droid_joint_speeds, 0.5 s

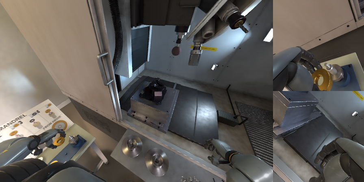R joints -23 60 -15 141 16 -63 49, 409 -276 239, 1 -1 -100, 100 0 1, 30, tips 17 23 124, 26 70 125, 6 70 124, -15 71 121. L joints -66 41 31 118 69 -33 -13, 186 587 166, 0 0 -100, -97 -25 0, 47, tips 17 -14 123, 26 -77 125, 6 -78 124, -14 -43 56. Torso joints 790. Base. Head 20 40. Camera 130 29 795, 72 26 -64, 34 -94 0

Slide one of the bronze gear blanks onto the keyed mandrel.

[-0.01, 0.00, 0.01, 0.00, 0.00, 0.00, 0.00, 0.68, 0.000, 0.000, 0.000, 0.000, 0.000, 0.000, 0.000, 0.000, 0.000, 0.000, 0.000, 0.000, 0.39, 0.07, 0.09, -0.18, 0.43, -0.48, -0.81, 0.67, 0.000, 0.000, 0.000, 0.000, 0.000, 0.000, 0.000, 0.000, 0.000, 0.000, 0.000, 0.000, -0.001, 0.000, 0.000, 0.000, 0.00, 0.00]
